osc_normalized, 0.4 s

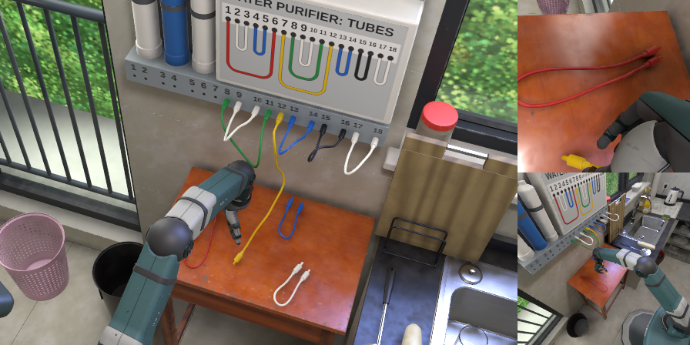R 619 -41 79, -47 -38 -79, 61 51 -61, 15, tips 15 26 125, 15 68 125, 6 43 74. Base. Camera -333 -455 1649, 59 22 -78, 40 -91 4

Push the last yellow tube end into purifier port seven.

[-0.010, -0.009, -0.037, 0.008, -0.012, 0.046, 0.70, 0.000, 0.000, 0.000, 0.000, 0.000, 0.000, 0.000, 0.000, 0.000, 0.000, 0.000, 0.000]
